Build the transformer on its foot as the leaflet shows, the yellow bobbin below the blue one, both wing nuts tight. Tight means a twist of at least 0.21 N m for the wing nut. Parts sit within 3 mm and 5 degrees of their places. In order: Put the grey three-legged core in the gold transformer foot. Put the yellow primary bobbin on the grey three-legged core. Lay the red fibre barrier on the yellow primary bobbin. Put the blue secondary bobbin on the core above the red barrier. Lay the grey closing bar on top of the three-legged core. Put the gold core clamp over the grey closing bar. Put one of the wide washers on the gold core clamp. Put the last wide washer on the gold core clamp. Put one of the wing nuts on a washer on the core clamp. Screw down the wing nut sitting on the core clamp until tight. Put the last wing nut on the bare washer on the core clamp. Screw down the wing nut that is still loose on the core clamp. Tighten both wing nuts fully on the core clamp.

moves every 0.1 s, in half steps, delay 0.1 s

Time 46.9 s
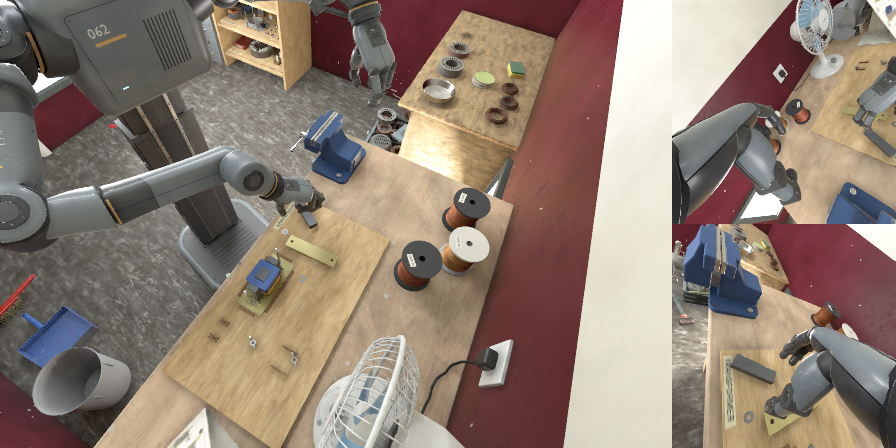C559 R483671368500600500592500540064t516506624i527587625m506587625r487540566e381609315 L521614404499600501447499585035t517489612i527418614m506456575r487460567e489602506

R513538536502480500500
R506536518
R501526504500498498500
R499514498
hold
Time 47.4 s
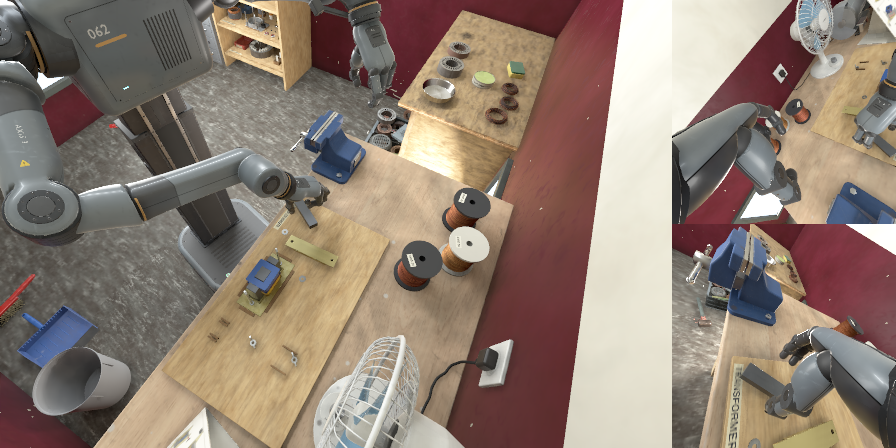C559 R486679374500600500586500551064t516506624i527587625m506587625r487540566e389612319 L521614404499600501447499585035t517489612i527418614m506456575r487460567e489602506

R500500500500500500500
hold
hold
R500504500t500506500i500495500m500494500
R500510502t500511500i499489500m500489500
R500520502t500512500i499488500m500488500
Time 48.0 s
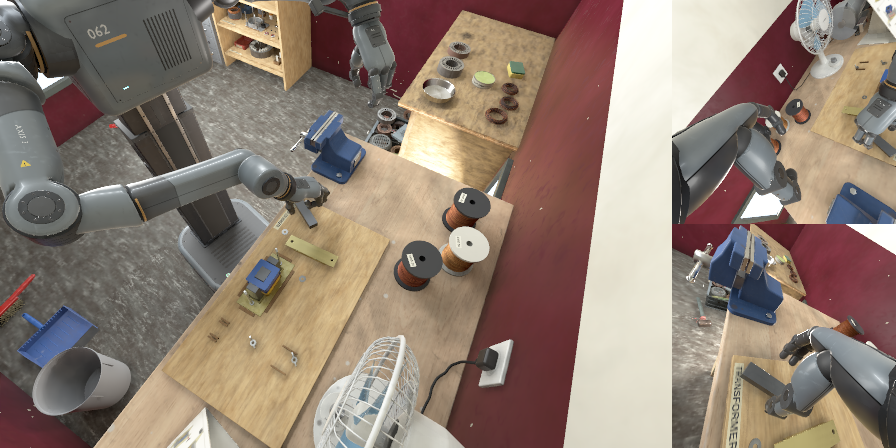C559 R486680374500600500586500551063t516507624i527586625m506586625r487540566e389612319 L521614404499600501447499585035t517489612i527418614m506456575r487460567e489602506

R500526500t501503500i500499500m500498500
R500534500t501514498i500494499m500493498r500500498
R500536500t500502500i500497500m500497500r500500501
R500528500t500499500i500499500m500499500r500500501
R500518500t501511498i499493499m500493499r500500499
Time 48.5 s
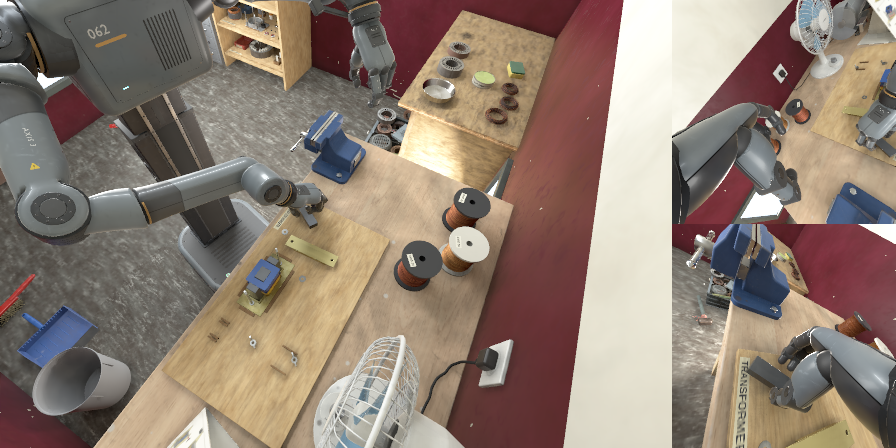C559 R486687375500600500586500551035t517523623i526574624m506573624r487540565e389616321 L521614404499600501447499585035t517489612i527418614m506456575r487460567e489602506

Rt500499500i500499500m500500501r500501500
Rm500500501
Rm500503501r500500501
hold
Rt500502500i500497500m500496499
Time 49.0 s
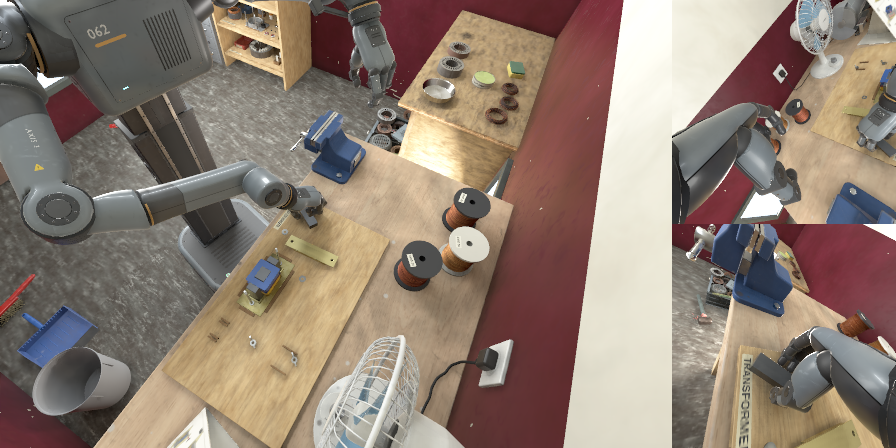C559 R486690375500600500586500551036t517520623i526573625m506573625r487541567e389617322 L521614404499600501447499585035t517489612i527418614m506456575r487460567e489602506

Rt500505500i500495500m500494500
hold
Rt500504500i500495500m500495500
Rt500503500i500495500m500494500
Rt500503500i500495500m500494500
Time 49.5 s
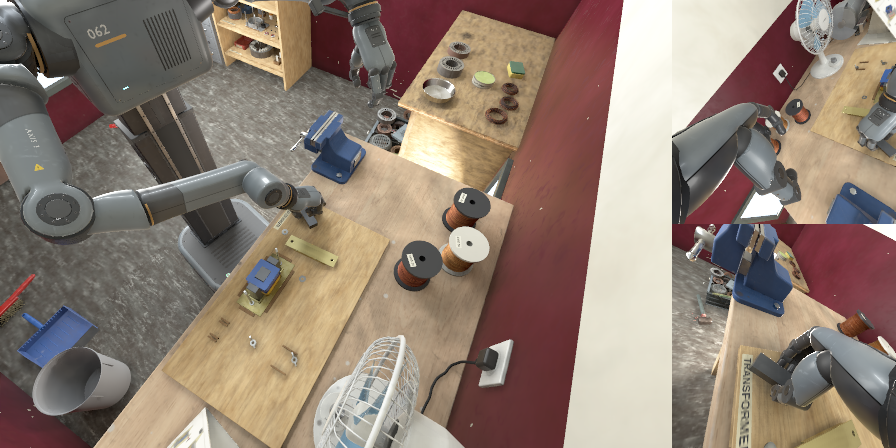C559 R486690375500600500586500551025t517525623i525567625m506567625r487540567e389617322 L521614404499600501447499585035t517489612i527418614m506456575r487460567e489602506

Rt500501500i500495500m500500499
Rt500505499i500498499m500497498
Rt501515496i500494498m500493497r500500498
Rt502524492i499490496m500488495r500500497
Rt503525492i499488496m500488495
Rt503525492i499487496m500487495r500500497
R500496500r500500497
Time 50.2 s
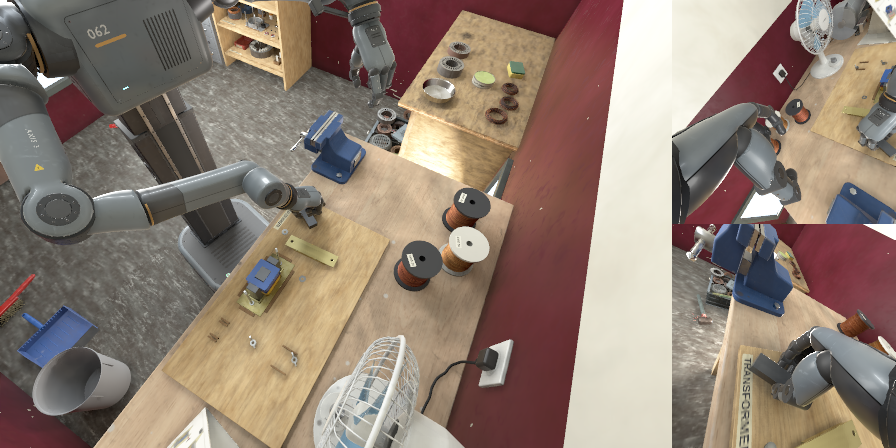C559 R486690375500600500586500551020t517527623i525564624m506564624r487540564e389617322 L521614404499600501447499585035t517489612i527418614m506456575r487460567e489602506

R500490500i499488496
R500478500r500500497
R500468500
R498452500
R497432495500502500500r500501498e499464479
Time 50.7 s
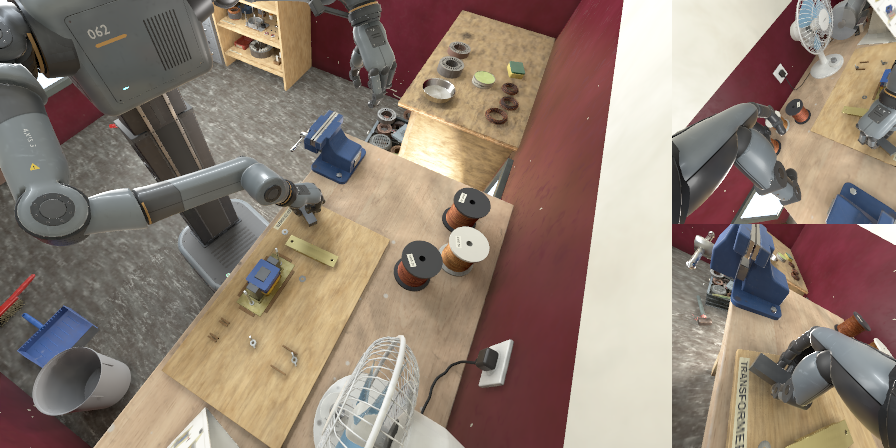C559 R486685374500600500586500551020t517527623i525564624m506564624r487540560e389616321 L521614404499600501447499585035t517489612i527418614m506456575r487460567e489602506

R494414484500510500500e488456472
R487408470500518500500
R478422447500528500500r500501498
R471442429500538500500
R465462419500546500500
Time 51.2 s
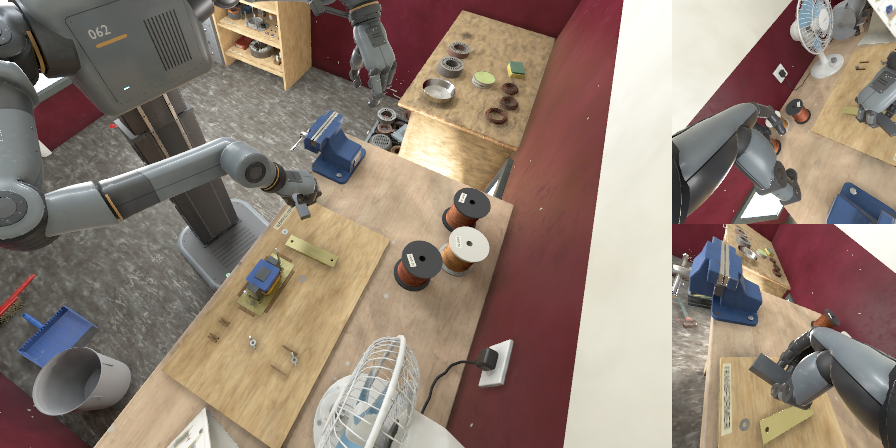C559 R483664366500600500593500536020t517527623i525564624m506564624r487542557e383607314 L521614405499600501447499585035t517489612i527418614m506456575r487460567e489602506

R463476416500548500500
R464486414500548502500
R464492413500550502500
R466498415500548500500e450496495
R464502414500548500500e453494496
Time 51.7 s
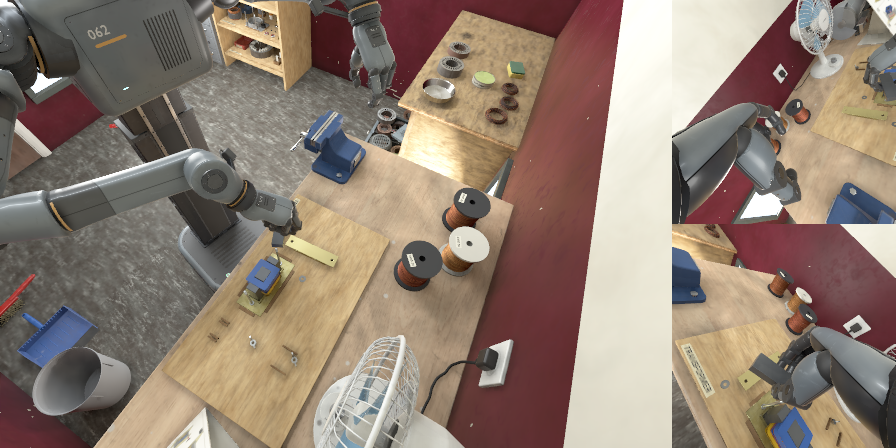C559 R473660343500600501600500491020t517527623i525564624m506564624r487542556e366606310 L521614404499600501447499585035t517489612i527418614m506456575r487460567e489602506

R466508415500548500500e459500500
R468516422500544500500e466508504
R476528440498534501500e478512505
R485538463498522501500e488516505
R492536483e496518507
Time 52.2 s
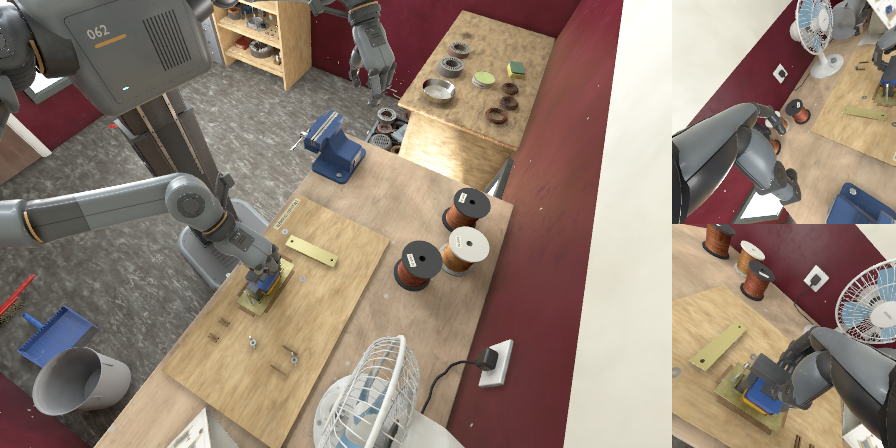C559 R465665323500600501589500454020t517527623i525564624m506564624r487542556e355607311 L521614404499600501447499585035t517489612i527418614m506456575r487460567e489602506

R497526495500504500500e499512506
R500512502
R500502502
hold
hold
R498500500500498500500
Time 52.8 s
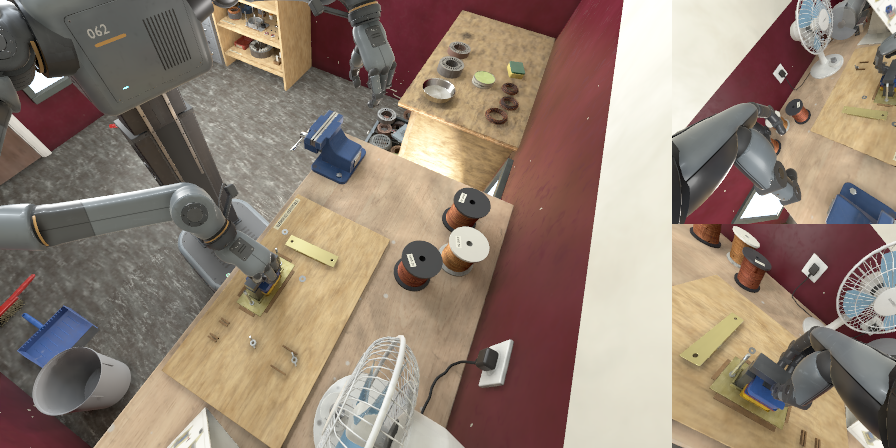C559 R465670321500600501587500451020t517527623i525564624m506564624r486542556e355609312 L521614404499600501447499585035t517489612i527418614m506456575r487460567e489601506

R498504500500496502500
R498510501
R500510502
R500508500
R500504500
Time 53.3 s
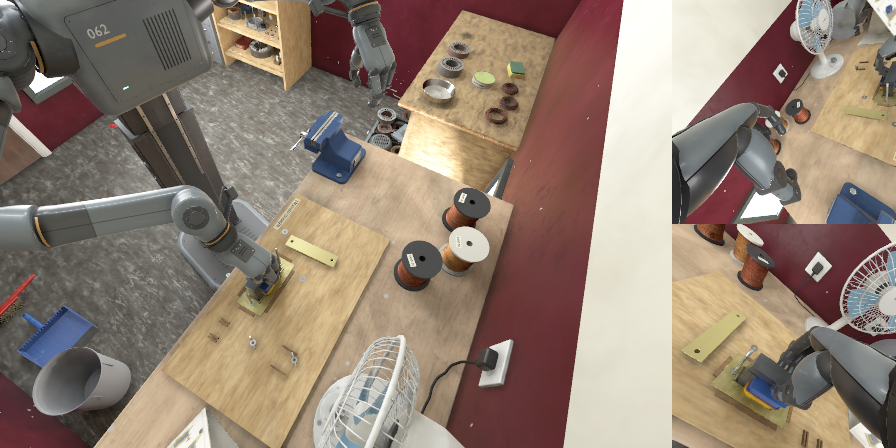C559 R464672321499600500588501453020t517527623i525564624m506564624r486542556e355610312 L521614404499600501447499585035t517489612i527418614m506456575r487460567e489601506

hold
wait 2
R500500500t502513497i500494499m500494498
R500498500t501500500i500499500m500499500
Rt500499500i500501500m500501500
R498496500t500499500i500502500m500502500
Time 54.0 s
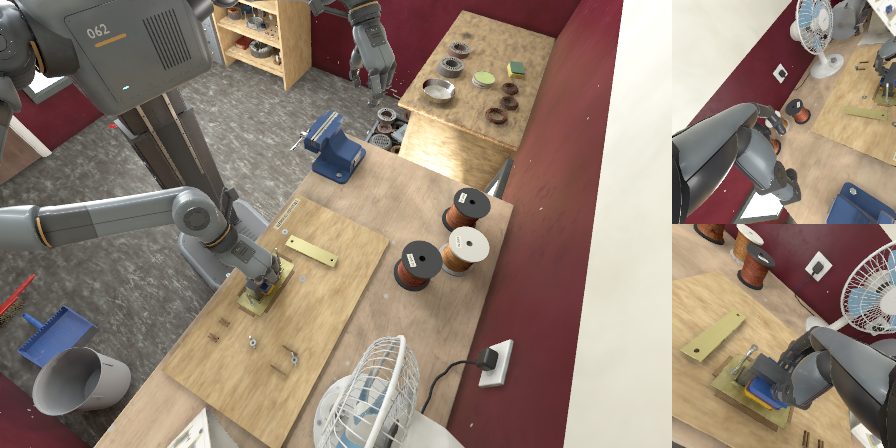C559 R464673321499600500588501453022t517526623i525565625m506564625r487542556e355611312 L521614404499600501447499585035t517489612i527418614m506456575r487460567e489601506

Rt499499500i500502500m500502500
R500494500t500498500i500503500m500503500
R500484502500498500500t500492500i501508500m500509500r500499504
R501474502500496500500t500488500i501513500m500513500r500499505
R510464509500482500500t500491500r500500506
